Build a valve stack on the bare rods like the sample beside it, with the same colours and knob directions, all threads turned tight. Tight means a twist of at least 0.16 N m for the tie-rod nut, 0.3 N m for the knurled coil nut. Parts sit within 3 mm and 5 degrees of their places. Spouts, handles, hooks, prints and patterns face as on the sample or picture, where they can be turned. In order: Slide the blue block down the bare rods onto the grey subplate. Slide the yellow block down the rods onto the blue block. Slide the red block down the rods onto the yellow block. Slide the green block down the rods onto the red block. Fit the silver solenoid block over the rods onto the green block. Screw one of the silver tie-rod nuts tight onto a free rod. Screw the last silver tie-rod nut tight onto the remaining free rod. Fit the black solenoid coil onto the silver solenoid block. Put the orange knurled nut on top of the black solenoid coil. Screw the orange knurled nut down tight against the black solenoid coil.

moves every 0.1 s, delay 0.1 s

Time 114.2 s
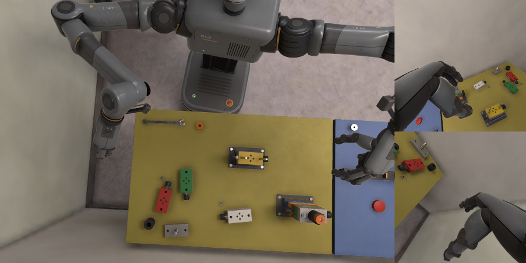C585 R426712262455589508482500402096t517487622i529606623m506607624r487541567e402695353 L590662247462592502505500600060t517492624i527415625m506415625r487460567e646677325

Re500508495
hold
hold
hold
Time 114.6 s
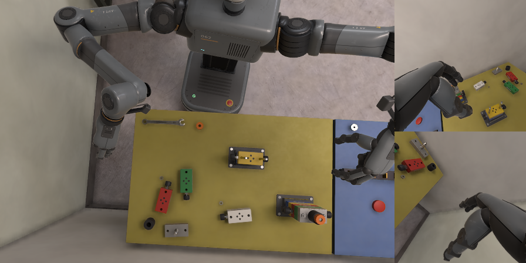C585 R426712262455589509482500402096t517487622i529606623m506607624r487541567e401700351 L590662247462592502505500600060t517492624i527415625m506415625r487460567e646677326

hold
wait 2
R501497498500502499500t500511502i500496501m500495500
R503495494499505497500t500516502i499490501m500490500
R507496488498508495500t500516501i499489501m500488500
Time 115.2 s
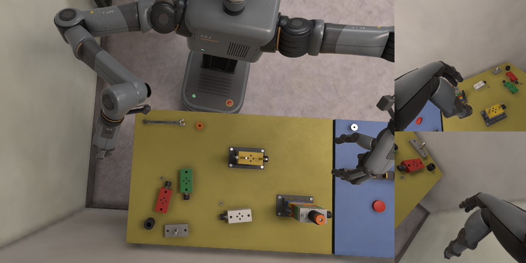C585 R427711262456589509480500402094t517493623i529603624m506604624r487541567e402700350 L590662247462592502505500600060t517492624i527415625m506415625r487460567e646677326

R511499482498510493500t500510500i499488500m500488500e507502473
R514502477498512492500t500504500i499490500m500489500e509494472
R516504475497514491500t500502500i500495500m500495500e510492473
R516506475496515491500t500502500i500501500m500501500e510491476
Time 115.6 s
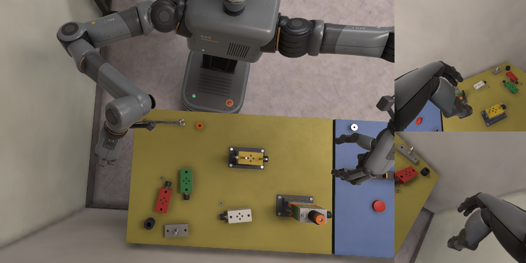C585 R433712252470595513461501408066t517506624i527588625m506589624r487541567e406699336 L590662247462592502505500600060t517492624i527415625m506415625r487460567e646677325

R515508476495516491500t500501500i500499500m500498500e511493477
R515509476494515492500i500498500e510496480
R515510476493515492500e511498480
R515511477493515492500
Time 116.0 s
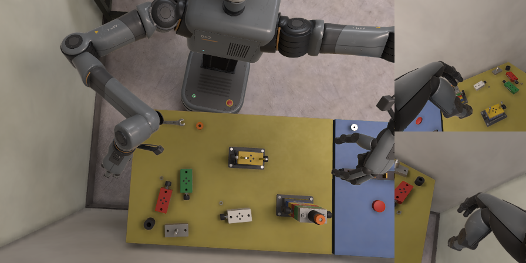C585 R440715242484598512443500418064t517507624i527587625m506587624r487541567e409697328 L590662247462592502505500600060t517492624i527415625m506415625r487460567e646677325

R515512478493515492500
R515513478493515493500
R515514478492515493500
R515515478491515494500
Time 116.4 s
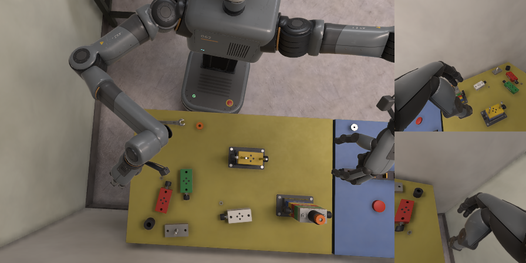C585 R447721232497600504425501433063t517507624i527587625m506587624r487541567e415700319 L590662247462592502505500600060t517492624i527415625m506415625r487460567e646677326

R514516479491515494500
R514517480491515494500
R514518481491515495500
R514520481491515496500
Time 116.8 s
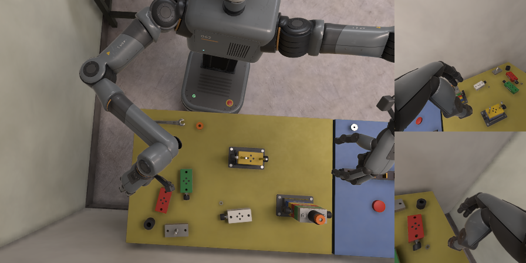C585 R453728222506599490412501452063t517507624i527587625m506587624r487541567e421705312 L590662247462592502505500600060t517492624i527415625m506415625r487460567e646677326

R513521482490515496500e514512488
R513521483490515497500e515511488
R512522484490515497500e516512488 L500500501
R512524485490515498500
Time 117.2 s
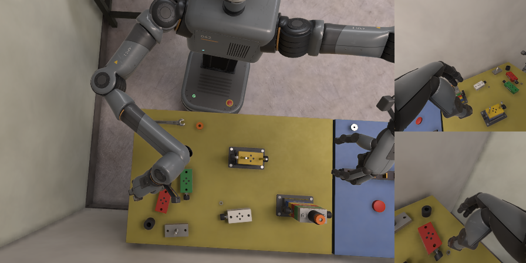C585 R459737214507596474403500474063t517507624i527587625m506587624r487541567e428711306 L590662247462592502505500600060t517492624i527415625m506415625r487460567e646677325

R511525486490515498500
R511527487489515499500
R509528489489515500500
R508529492490515500500
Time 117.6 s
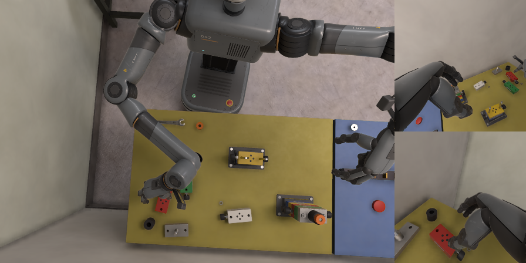C585 R464748207501591459400500497063t517507624i527587625m506587625r487541567e436718301 L590662247462592502505500600060t517492624i527415625m506415625r487460567e646677325

R507529493490515500500
R505527496491513501500
R503522498492511501500
R502516499495508501500
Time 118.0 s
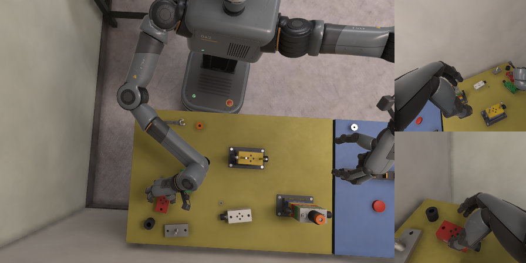C585 R466760204491584447402501518063t517507624i527587625m506587625r487541567e444726299 L591662247462592502505500600060t517492624i527415625m506415625r487460567e646677326

R501510500497505501500
R500504500
hold
hold
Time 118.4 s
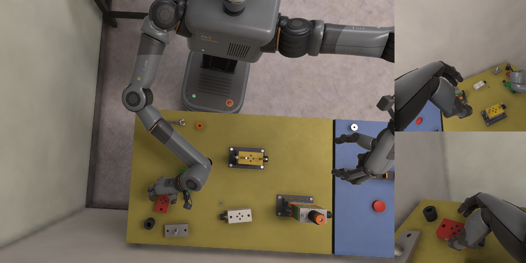C585 R466764203486582444403500525063t517507624i527587625m506587624r487541567e448729298 L590662247462592502505500600060t517492624i527415625m506415625r487460567e646677326

R500506500
R500512500t500502500i500498500m500497500 L500500500
R500516500t500504500m500498500
R500517500t500514499i500493500m500493499r500500497
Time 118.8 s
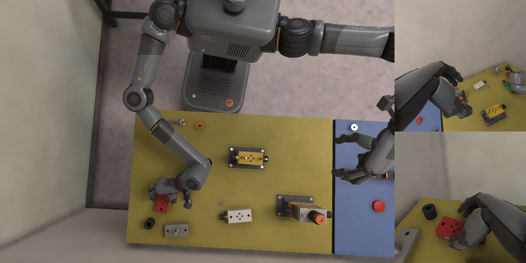C585 R466767203486582444403500525061t517508624i527586625m506585625r487541567e448730298 L590662247462592502505500600060t517492624i527415625m506415625r487460567e646677326

R500516501t500503500i500496500m500497500r500499500
R500512501t500510499i500494499m500494499r500500499
R500508500t499496500i500501500m500500501r500500501
R500504500i500501500
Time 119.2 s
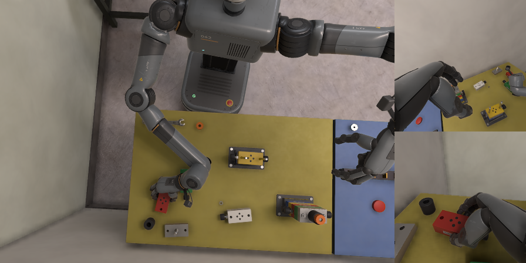C585 R466773203486582444403500525047t517516623i527580624m506580624r487540566e449733299 L591662247462592502505500600060t517492624i527415625m506415625r487460567e646677326

Rr500500501
Rt500498500m500501500
Rt500503500i500497500m500497500
Rt500509500i499492500m500491500
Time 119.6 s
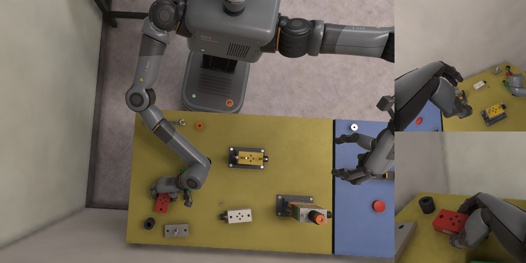C585 R466774203486582445403500525053t517512623i527581625m506581625r487540567e449733299 L590662247462592502505500600060t517492624i527415625m506415625r487460567e646677326

Rt500512500i499488500m500488500
Rt500504500i500500501m500499499
R500500500t501515498i500496499m500495498r500500499
Rt503530493i499488497m500488495r500500497
Rt504539487i499481495m500481493
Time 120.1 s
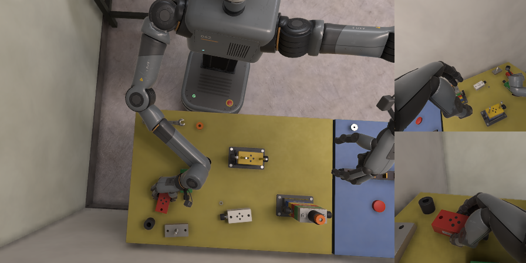C585 R466774203486582445403500525045t516516624i526577625m506577625r487540566e449733299 L591662247462592502505500600060t517492624i527415625m506415625r487460567e646677325

Rt504538488r500500497
Rt504539487i498479495m500479493r500500497
Rr500500497
Rr500500497
R500499500
R500494500500499500500r500501497
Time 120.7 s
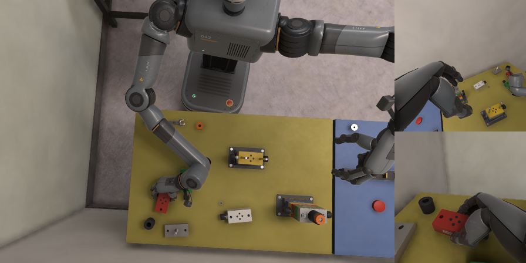C585 R466774204486582444403501525043t516518624i526577625m506577624r487540561e449733299 L590662247462592502505500600060t517492624i527415625m506415625r487460567e646677325

R500487500500498500500
R502476501500495500500
R504467503499491500500t506539487m500479494r500501498e483487502
R506462506499488500500e479484503
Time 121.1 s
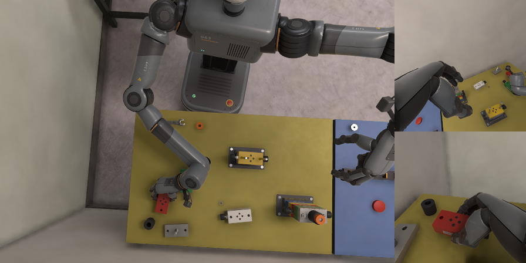C585 R467770203489582444402501521043t515518624i526576625m506577624r487541558e447732299 L590662246462592502505500600060t517492624i527415625m506415625r487460567e646677325

R510461508500486500500e480486505
R515461509500484500500e482486505
R519463510500483500500e484487505
R523466512500482500500e486489505
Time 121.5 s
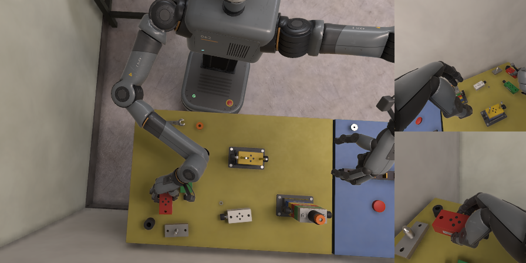C585 R471754206501582443400501500043t515518624i526576625m506577625r486542556e438725302 L590662247462592502505500600060t517492624i527415625m506415625r487460567e646677326

R525468513500482500500e487488505
R526471514499482500500
R528473515499481500500
R530477516500481500500
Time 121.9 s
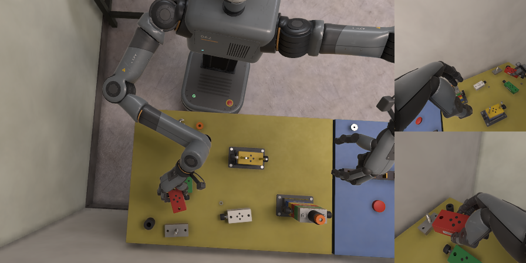C585 R483740212516582445404501473043t515518624i526576625m506577625r486542556e433720304 L590662247462592502505500600060t517492624i527415625m506415625r487460567e646677326

R531478516500482500500
R532480516500482500500t507539487m500479493r500501500e496492501
R532481516500482500500
R533482517500482500500
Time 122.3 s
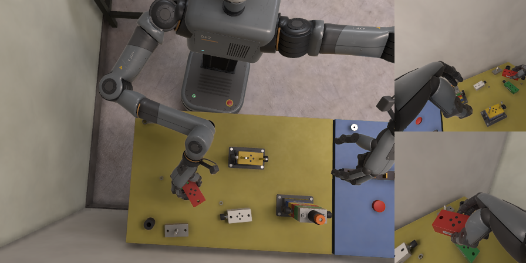C585 R497731218531582452415500447043t515518624i526576625m506577625r486543556e431718304 L590662247462592502505500600060t517492624i527415625m506415625r487460567e646677326

R534484517500481499500
R534486517500481499500
R534487517500482500500e503495497
R535488518500482500500e504493496
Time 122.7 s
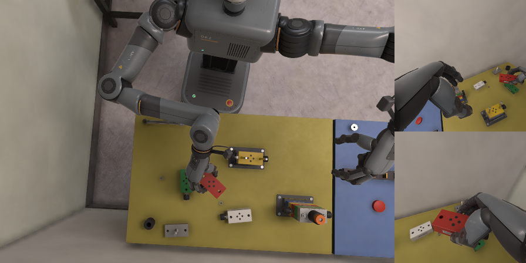C585 R512725226543582462434500425043t516517624i526576625m506577625r486543556e432716303 L590662247462592502505500600060t517492624i527415625m506415625r487460567e646677325

R535489517500481500500
R535491517500481499500
R535492517499482499500
R536494518499482500500
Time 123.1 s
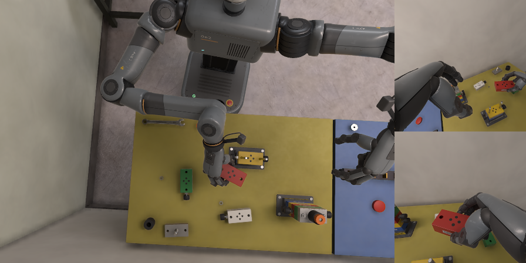C585 R528721234552582476457500409043t516517624i526576625m506577625r486543556e435715301 L591662247462592502505500600060t517492624i527415625m506415625r487460567e646677326

R535496517500482500500
R531498515500484499500
R526500512500487499500e507498496
R518503509500490500500e506500497
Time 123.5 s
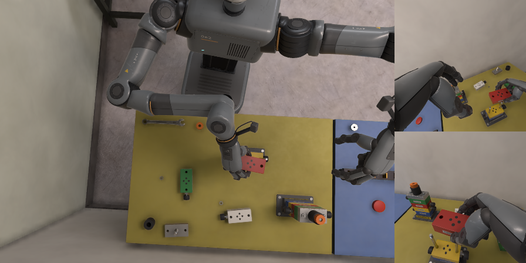C585 R544720241556582490483500402043t516517624i526576625m506577625r486543556e440715298 L591662247462592502505500600060t517492624i527415625m506415625r487460567e646677325

R511503506500493500500e503503499
R505503504500496499500e501503500
R501502502e498501501
hold
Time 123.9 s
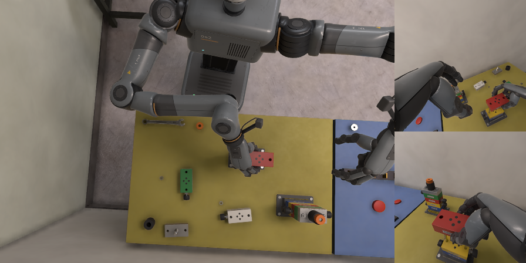C585 R550722244557582497494500400043t516517624i526576625m506577625r486543556e442715297 L591662247462592502505500600060t517492624i527415625m506415625r487460567e646677326

hold
hold
hold
R500500501500499500500
R500503501501499500500
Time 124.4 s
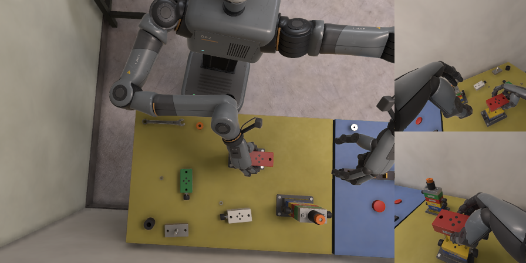C585 R550723244558582497494500400043t516517624i526576625m506577625r486543556e441716298 L591662247462592502505500600060t517492624i527415625m506415625r487460567e646677325

R499504500
R499504500
R500503501
R500502501
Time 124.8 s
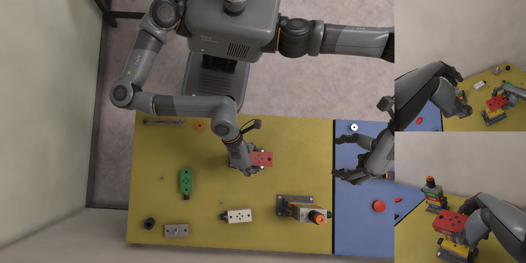C585 R550725244557582498495501400043t516517624i526576625m506577625r486543556e441717298 L591662247462592502505500600060t517492624i527415625m506415625r487460567e646677325

R500501501
R499502501
R499502501
hold
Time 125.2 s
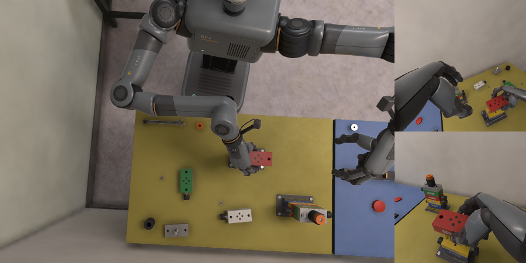C585 R550727244558582498495501400043t516517624i526576625m506577625r486543556e441718298 L591662247462592502505500600060t517492624i527415625m506415625r487460567e646677325

hold
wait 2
R500503501
R500508501
R499515501
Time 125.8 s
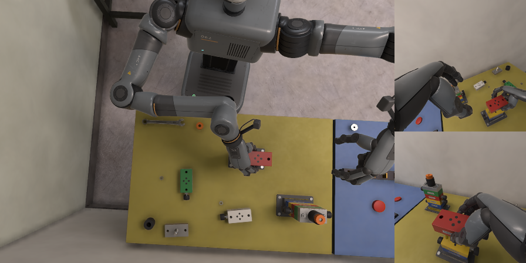C585 R550728244558582498495501400043t516517624i526576625m506577625r486543556e441718298 L591662247462592502505500600060t517492624i527415625m506415625r487460567e646677326

R499521501
R500526501
R500528501
R500527501e497513506
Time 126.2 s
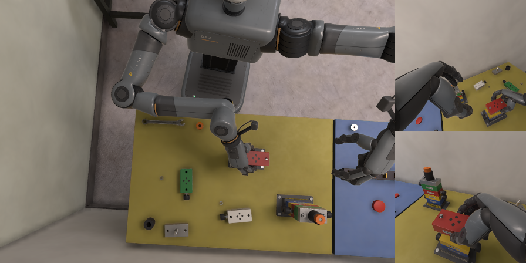C585 R550737244557582498495501400043t516517624i526576625m506577625r486543556e440724300 L591662247462592502505500600060t517492624i527415625m506415625r487460567e646677325

R500523501e497510505
R499517501e498508504
R500512501t505530492i499484497m500485496e498506503
R500507501t501511498i500495499m500495499
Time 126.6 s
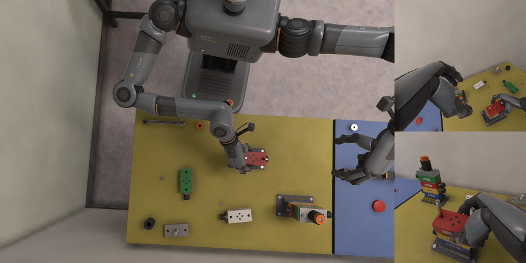C585 R550748244558582498495501400043t516517624i526576625m506577625r486543556e440729302 L590662247462592502505500600060t517492624i527415625m506415625r487460567e646677326

R500502501t500499500i500501500m500501500
Rt500499500i500501500m500501500
R500500501t500499500i500501500m500501500
Rt500498500i500502500m500502500
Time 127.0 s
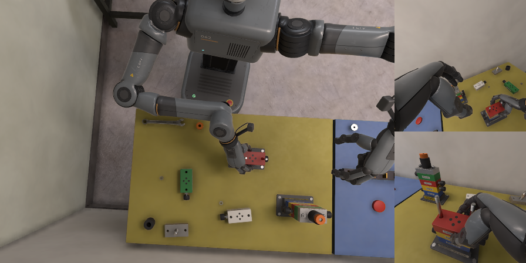C585 R550750244558582497495500400047t516515624i526579625m506579625r486543556e440730302 L590662247462592502505500600060t517492624i527415625m506415625r487460567e646677326

Rt500494500i500505500m500505500r500499502
Rt500491500i501510500m500510500r500499505
Rt500494500i501507500m500506500r500499505
Rt500498500i500502500m500501500r500499505
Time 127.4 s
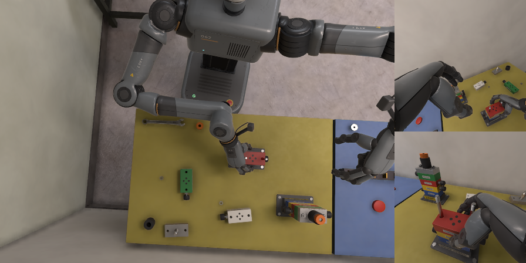C585 R550750245558582498495501400062t516508624i527586625m506586625r487542560e440730302 L590662247462592502505500600060t517492624i527415625m506415625r487460567e646677326

Ri500497500r500499505
R499498500r500499504
R499492500r500499503
R500484500
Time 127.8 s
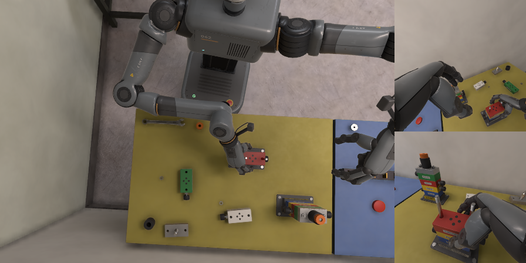C585 R550750245558582498495501400061t516508624i527585625m506586625r487541565e440730302 L591662247462592502505500600060t517492624i527415625m506415625r487460567e646677326

R500473500
R500463500500501500500t501499500i500502500m500501500
R500456500500503500500e504476491
R497457499500505501500t500499500e505474491
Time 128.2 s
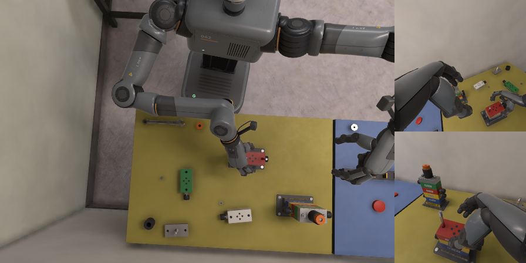C585 R550736244558582497494501400062t517508624i527586625m506586625r487540566e440725300 L590662247462592502505500600060t517492624i527415625m506415625r487460567e646677326

R485469495500509502500e499481496
R474484492500513502500e492490502
R469496490501515502500e491494504
R468502489501517503500
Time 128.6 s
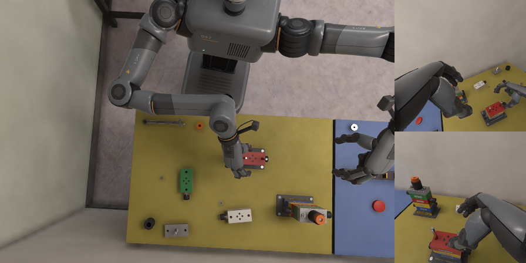C585 R542725242555583488478501402063t517507624i527587625m506586625r487540566e439717299 L591662247462592502505500600060t517492624i527415625m506415625r487460567e646677326

R469506489501518503500
R470507490501518503500
R470509490501518503500
R471511490501518503500
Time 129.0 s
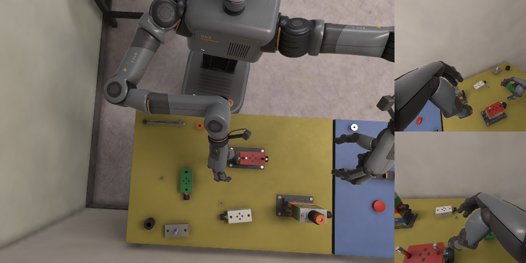C585 R528728237546585476453501412063t517507624i527587625m506586625r487540566e436716300 L591662247462592502505500600060t517492624i527415625m506415625r487460567e646677326

R471512489502518503500
R471512489502518503500e497497501
R472513489502517503500e499498500
R473514490502517502500
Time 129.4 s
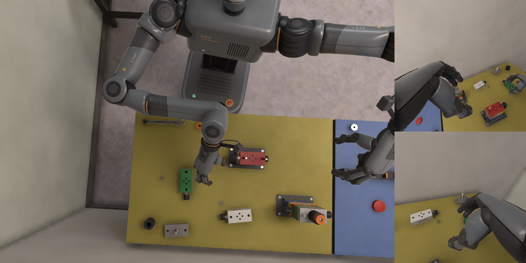C585 R515733231535588467431501428063t517507624i527587625m506586625r487540566e435716301 L591662247462592502505500600060t517492624i527415625m506415625r487460567e646677326

R474516490502518502500
R474518491502518502500
R475520491503518502500
R476521491503518502500
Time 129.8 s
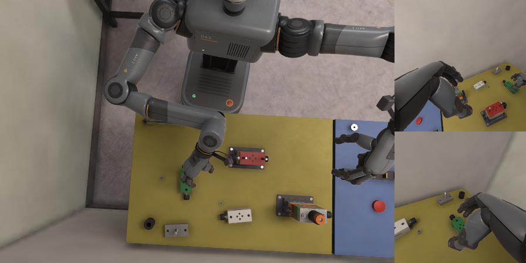C585 R501742227522590462412501452063t517507624i527587625m506586625r487540566e436719301 L590662247462592502505500600060t517492624i527415625m506415625r487460567e646677325

R478523491502518502500e508506497
R480525492502518501500e507507498
R484528493503518501500e511510497
R487529494503517501500e514511496
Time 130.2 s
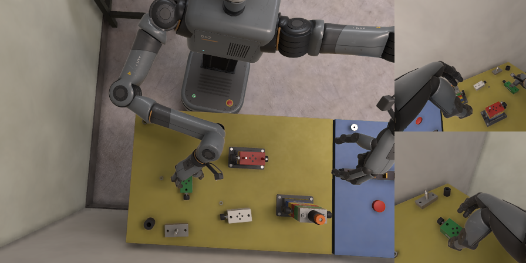C585 R493751223511592461403501475063t517507624i527587625m506586625r487540566e439722300 L590662247462592502505500600060t517492624i527415625m506415625r487460567e646677326

R491526496502515501500
R495522498502512501500
R498516499501509500500
R499510500501505500500
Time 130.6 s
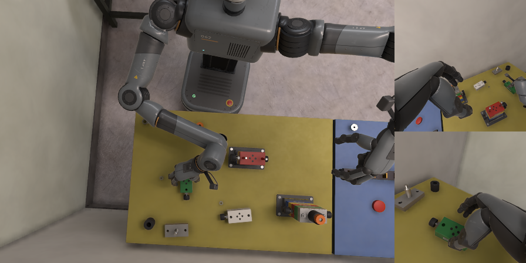C585 R489762222502593464400500496063t517507624i527587625m506586625r487540566e445726299 L591662247462592502505500600060t517492624i527415625m506415625r487460567e646677326

R500504500501502500500
R500501500500501500500
hold
hold
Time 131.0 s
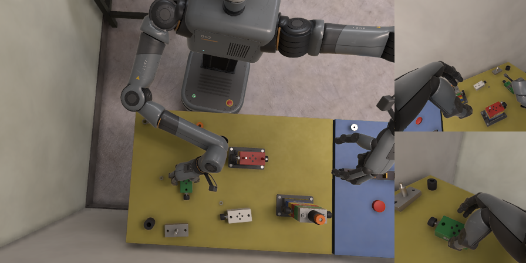C585 R489764222501593464400500499063t517507624i527587625m506586625r487540566e447728298 L590662247462592502505500600060t517492624i527415625m506415625r487460567e646677326

R500505500
R500512500t500502500i500498500m500498500
R500517500t500504500m500498499
R500518501499500500500t501513500i500494500m500493499r500500498
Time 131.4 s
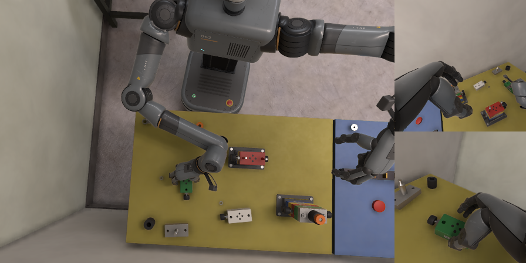C585 R489768222501593464400500499062t517508624i527586625m506585625r487540566e447729299 L590662247462592502505500600060t517492624i527415625m506415625r487460567e646677326

R500515501t500503500i500496500m500497500r500500501
R500512500t500508500i500495500m500495500r500500499
R500508500t500497500i500499500m500501500r500500501e499500500
R500504500i500501500m500501500
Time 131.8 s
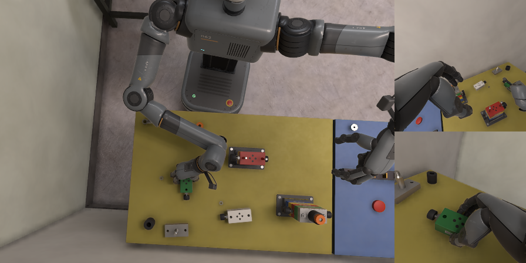C585 R489774222500593463400500499049t517515624i527580625m506580625r487540566e447732300 L591662247462592502505500600060t517492624i527415625m506415625r487460567e646677326

Ri500501500
hold
Rt500502500i500497500m500497500
Rt500509500i499492500m500492500
Rt500512500i499488500m500488500
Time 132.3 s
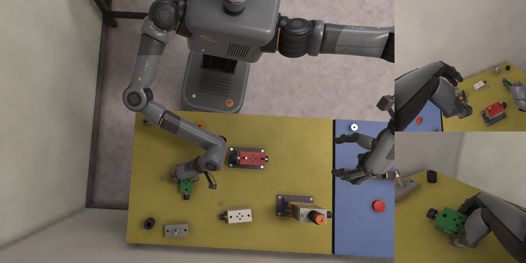C585 R489774222500593463400500499052t517512624i527581625m506581625r487540566e447732299 L590662247462592502505500600060t517492624i527415625m506415625r487460567e646677325

Rt500507500i500498500m500498500
Rt501514498i500495499m500495498r500500499
R500501500t502529493i499488497m500489496r500500497
Rt504539487i498481495m500482494
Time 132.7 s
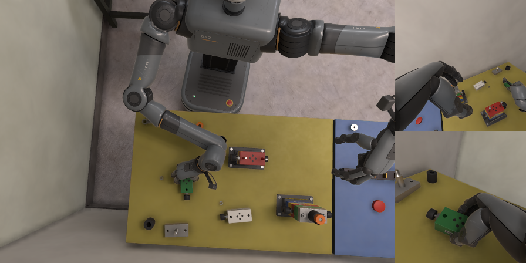C585 R489774222500593463400500499044t517516624i526577625m506577625r487540566e447732299 L590662247462592502505500600060t517492624i527415625m506415625r487460567e646677325

Rr500500497
Rt504539486i498478495m500479493r500500497
hold
Rr500500497
R500499500
R500494500500499500500r500500497
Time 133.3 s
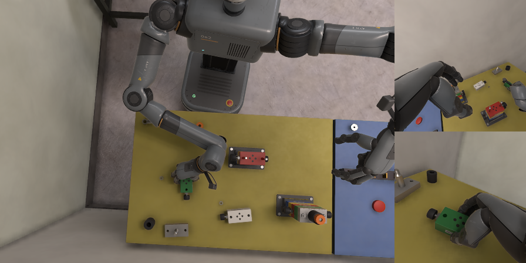C585 R489775222500593463400500499043t517517623i526576625m506576624r487540561e447732299 L591662247462592502505500600060t517492624i527415625m506415625r487460567e646677325

R500487500500497500500
R500476501500494500500
R502468502500491500500r500501499
R505462503499488500500e488483500
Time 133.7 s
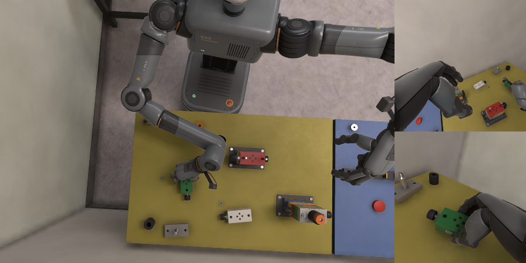C585 R489768222503593464400500493043t516517623i526576625m506576624r487540558e444729299 L590662246462592502505500600060t517492624i527415625m506415625r487460567e646677325

R508461504500486500500e488481500
R511460505500484500500t506540487r500501499e489482500
R515462506500483500500e490484501
R519464507500482499500e493484500
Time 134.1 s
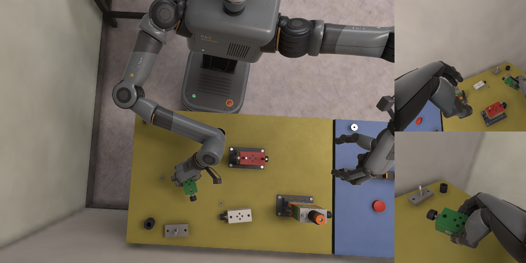C585 R493754223509593465404500474043t516517624i526576625m506576624r487542557e440723300 L590662247462592502505500600060t517492624i527415625m506415625r487460567e646677326

R521466508500481500500e494485500
R523468509499481500500e497487499
R526471510500482500500e500488498
R528473511500482500500e502488497
